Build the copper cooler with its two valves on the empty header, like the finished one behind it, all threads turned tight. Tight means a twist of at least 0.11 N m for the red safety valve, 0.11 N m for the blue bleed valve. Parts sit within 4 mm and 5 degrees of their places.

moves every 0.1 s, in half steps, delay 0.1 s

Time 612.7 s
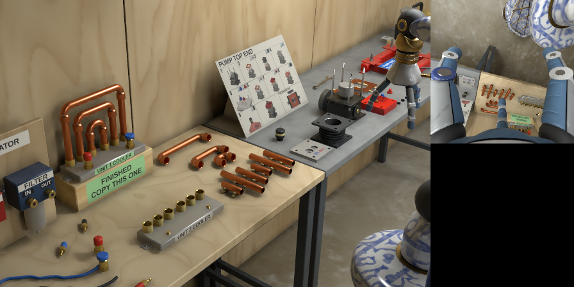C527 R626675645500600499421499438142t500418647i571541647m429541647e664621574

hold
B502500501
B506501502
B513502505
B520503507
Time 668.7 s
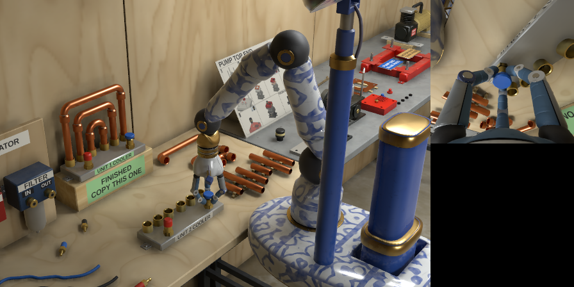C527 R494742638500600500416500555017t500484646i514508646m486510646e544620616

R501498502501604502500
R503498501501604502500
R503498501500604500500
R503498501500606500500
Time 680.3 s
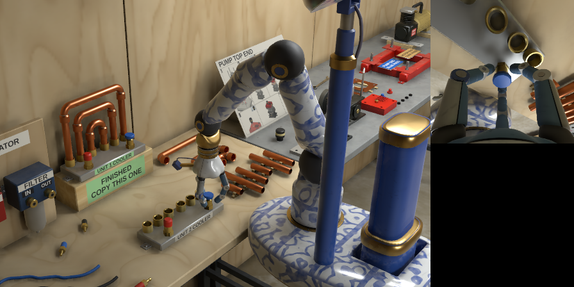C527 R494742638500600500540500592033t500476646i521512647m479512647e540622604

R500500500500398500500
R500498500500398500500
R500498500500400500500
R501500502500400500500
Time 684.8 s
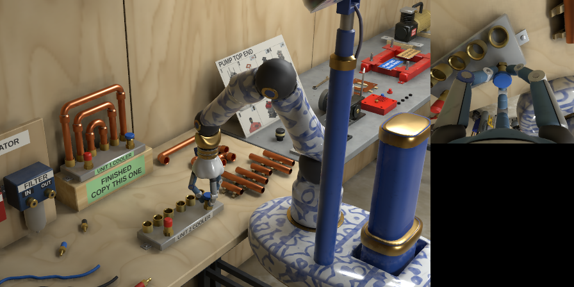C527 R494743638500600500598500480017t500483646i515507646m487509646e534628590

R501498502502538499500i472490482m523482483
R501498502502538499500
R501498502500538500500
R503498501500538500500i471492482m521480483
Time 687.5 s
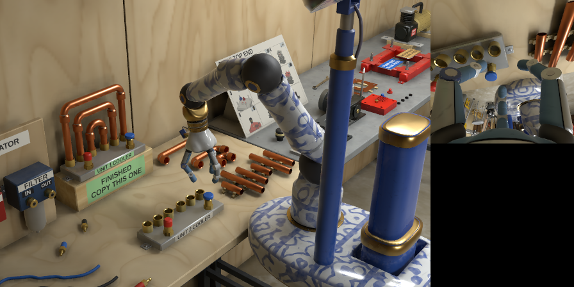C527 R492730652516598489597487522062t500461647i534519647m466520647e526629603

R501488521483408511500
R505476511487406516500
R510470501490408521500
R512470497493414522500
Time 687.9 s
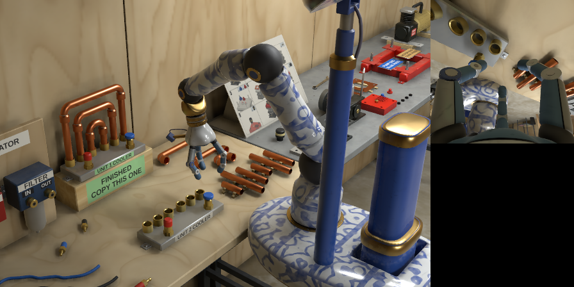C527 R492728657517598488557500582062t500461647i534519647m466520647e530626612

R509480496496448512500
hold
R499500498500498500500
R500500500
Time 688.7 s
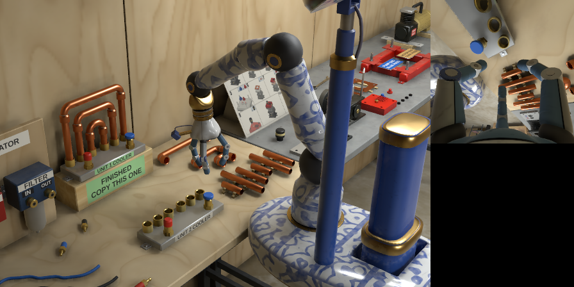C527 R494724657511599491519507598062t500461647i534519647m466520647e541621617

B498462499
B498464499
B498472500
B499485500
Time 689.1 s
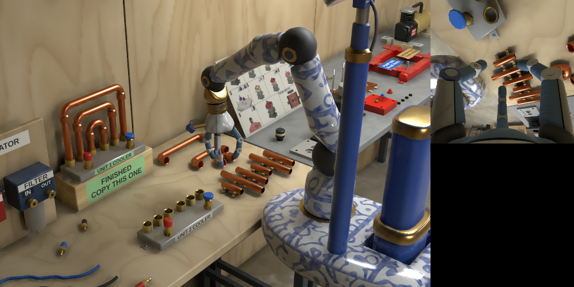C527 R506724669511599490519507598062t500461647i534519647m466520647e552621628

hold
hold
hold
hold
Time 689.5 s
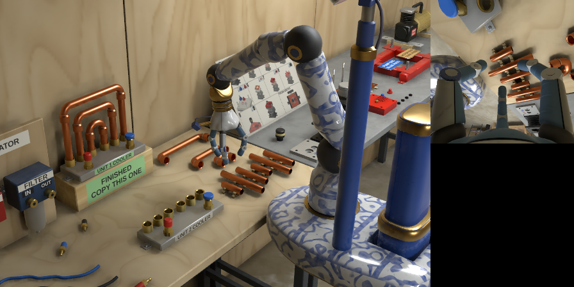C527 R508724671511599490519507598062t500461647i534519647m466520647e554621631

R502524499
R502548499
R503554501
R503554501
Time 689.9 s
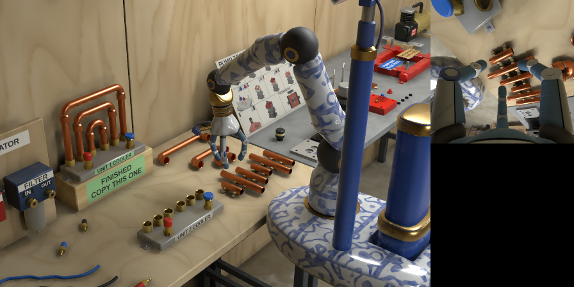C527 R508729671511599490519507598062t500461647i534519647m466520647e551622630

R502554499
R502552499
R503530501
hold
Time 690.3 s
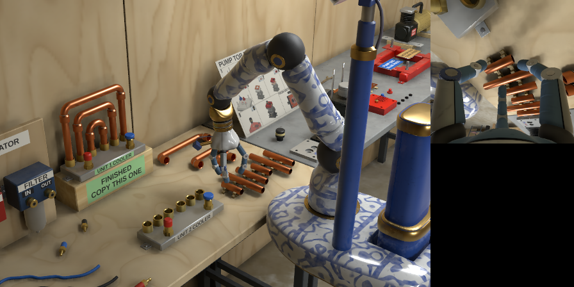C527 R509741671511599490519507598062t500461647i534519647m466520647e543626631

R502500499
hold
R498502501t500503500i497499500m503498500
R496512501t500505500i495497500m504497500
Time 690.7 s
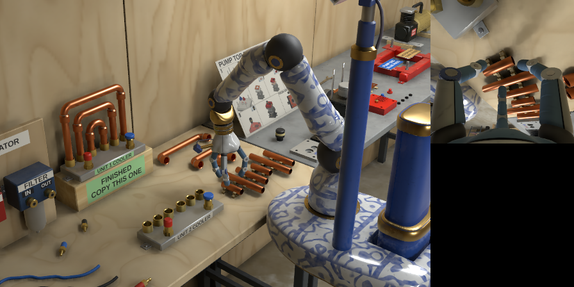C527 R509742671511599490519507598062t500461647i534519647m466520647e543627631

R496524501500498500500t500506500i495497500m505497500
R497526499t500505500i495497500m505497500
R500524500t500505500i495497500m505497500
R500522500t500505500i495497500m505497500
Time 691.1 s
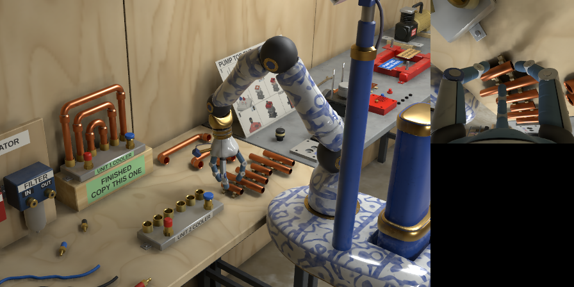C527 R508747671511599491518507598050t500467647i529516647m471517647e539629631

R500520500t500505500i495497500m505497500
R503512498t500505500i495497500m505497500
R504504495t500505500i495497500m505497500
R504500495t500505500i495497500m505497500
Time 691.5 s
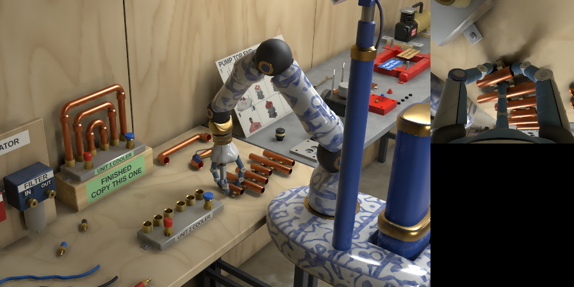C527 R509751671511599491518507598038t500473647i523513647m477513647e536630632

Rt500505500i495497500m505497500
Rt500505500i494497500m505497500
Rt500505500i494497500m505497500
Rt500505500i499500499m501500499
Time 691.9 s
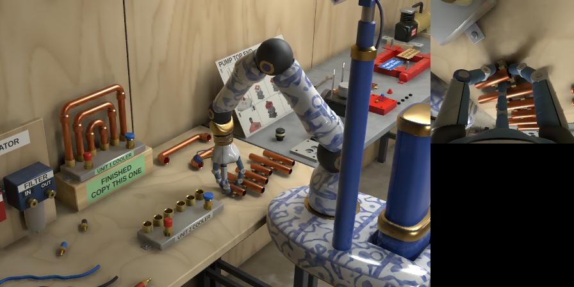C527 R509751670511599491518507598026t500479647i518510647m482510647e537630632

Rt500504498i494497497m506497497
Rt500509495i486492492m514492492
Rt500514492i479487488m521487488
Rt500516492i479488488m521487488
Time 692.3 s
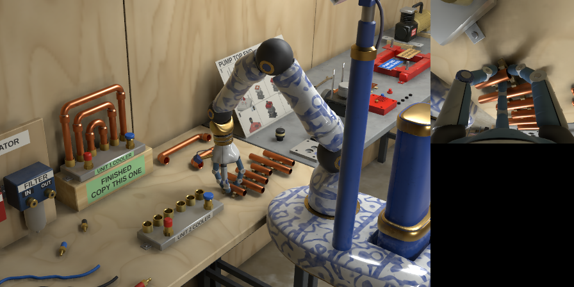C527 R509751670511599491518507598022t500481647i516509647m483510647e537630632

Ri482490489
Rm519487488
Ri483491490
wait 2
R498474501
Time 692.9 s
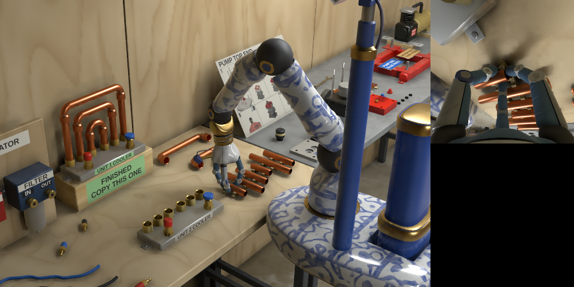C527 R509751670511599491518507598019t500482646i514507646m485510646e537630632

R496450501501500504500m518486488
R484452498499502517500
R470464498500502529500
R457472500502504539500
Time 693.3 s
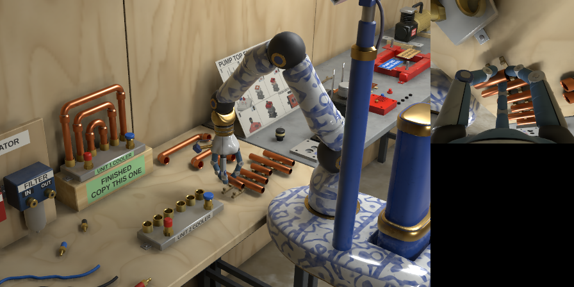C527 R506742670502600491518509598019t500482646i514507646m484510646e544626632

R448472501504506546500
R439466502509506547500
R429462501515506548500m518485488
R420458495517508544500
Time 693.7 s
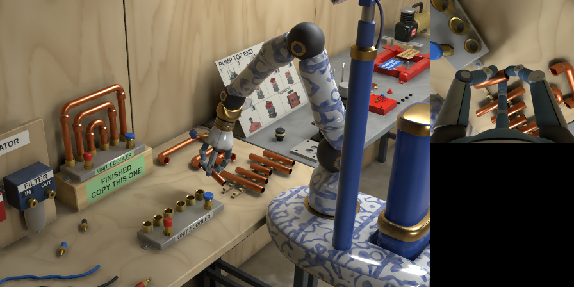C527 R492735670468595496519510598019t500482646i514507646m484510646e557620635

R415458487521510539500
R411466467524512532500
R417476450528514527500t500516492i484492491m518485488
R433486434531518525500e483504482
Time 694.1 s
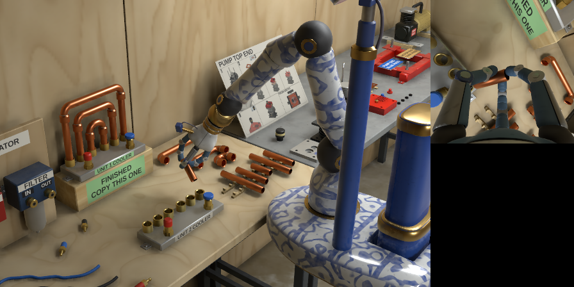C527 R473727666445582515525499597019t500482646i513507646m484509646e561619633

R451492425533522521500e471510474
R470492429536522522500
R488494434538522525500
R502492441539520527500
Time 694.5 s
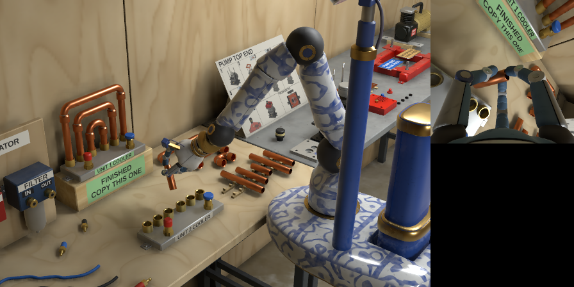C527 R464725652437564544542480588019t500482646i513508646m484509646e555621627

R511490447541518526500m518484488
R519494449541518523500
R529502450544520516500
R540516452546524508500
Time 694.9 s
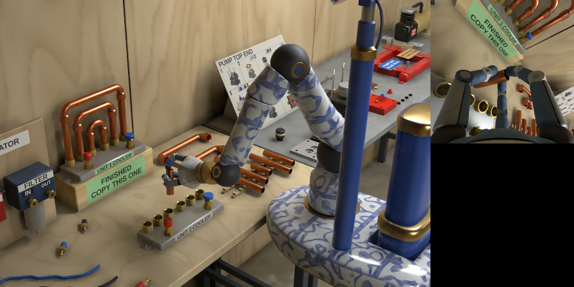C527 R467723642436535569559464572019t500482646i513508645m484509646e545628614

R546526458544526502500
R531520475529518500500
R509508492t499516492i486491492m518484488
hold
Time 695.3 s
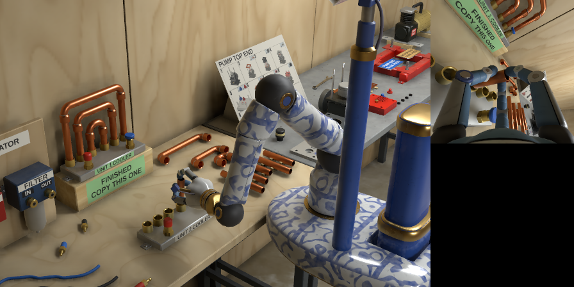C527 R475725635447514584569449552019t500482646i513508645m483508646e535641597

hold
R500500500
hold
R501500504
R500504507t499516492i487492493
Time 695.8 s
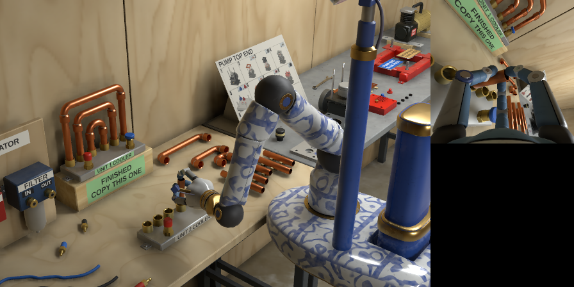C527 R475726635447514584569449552019t500482646i513508645m483508646e534641597

R502508506
R502512503
R499516503t499517492
R498520501498500497500
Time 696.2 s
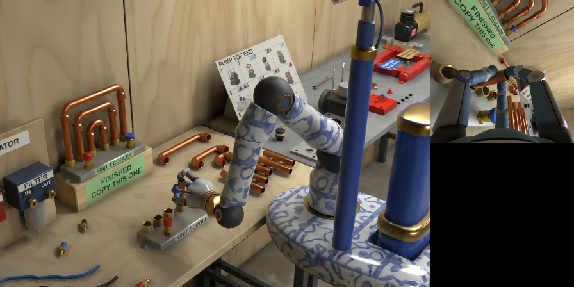C527 R475727636447514584569449552019t500482646i513508646m483508646e533642596

R497520502498500494500
R497518502498500494500
R496516501497500495500t499517491i488491493m519485487
R498514501497500495500
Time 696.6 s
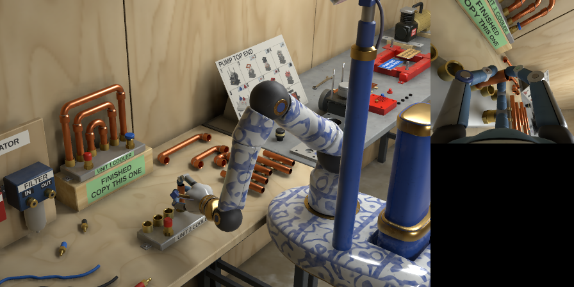C527 R474732636448516584567447552019t500481646i513508646m483508646e531645596

R500510500
R500504500
hold
Rt499517491i489492493m519484487
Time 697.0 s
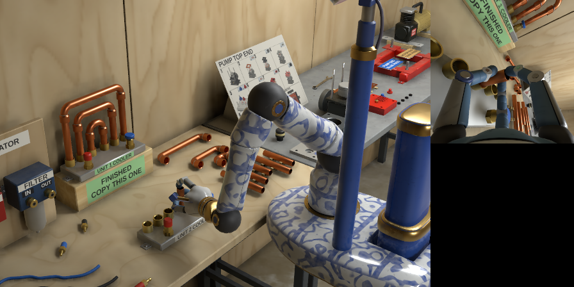C527 R474734636448519583566447553019t500482646i513508646m484508646e530645596

hold
Rt499509496i494496497m510492494
R502500499t500499500i499500500m501500500
R502498496i501500500m499500500
R504496495t500499500i501501500m499500500
R508490490t500499500i502501500m498500500
R512482482t500498500i503501500m498501500
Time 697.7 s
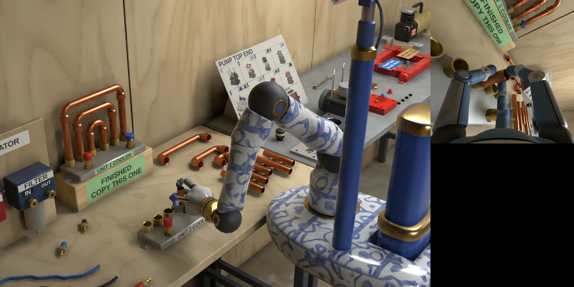C527 R474734636448519583566447553023t500479647i514508646m482510647e531645596

R512472482497498499500t500491499i509505500m493505499
R508460490491496497500t500486500i514508500m489507500
R498456508481492493500t500484500i516510500m487509500
R488460529469486489500m490506500
